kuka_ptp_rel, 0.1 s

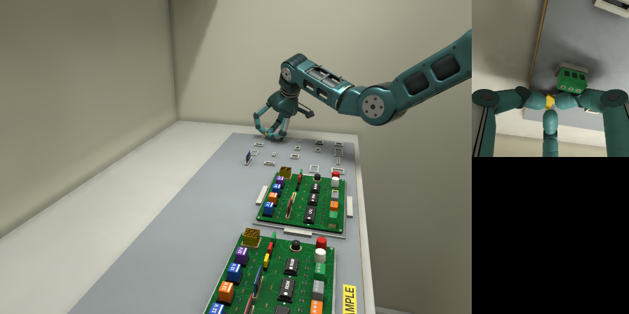R joints 8 44 65 -22 -78 -101, 699 -81 22, 37 24 -90, -23 96 16, 13, tips 0 -15 136, 13 8 137, -13 8 137. Torso joints 606. Base. Camera 77 787 388, 60 -70 -38, -76 -65 0

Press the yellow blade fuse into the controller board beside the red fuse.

PTP_REL {A1 0.00, A2 0.26, A3 0.57, A4 0.06, A5 -0.77, A6 -0.32}
GRIP(0.0)
